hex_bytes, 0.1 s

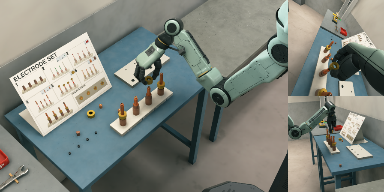R 23 1220 1222, 0 100 0, -90 0 -44, 27, tips 20 32 148, 31 79 150, 8 77 150, -14 51 68. Base. Camera 1402, 0 74 68, 100 0 0

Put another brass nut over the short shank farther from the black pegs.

800800800800800800E49800800800800800800800800800800800800800800800
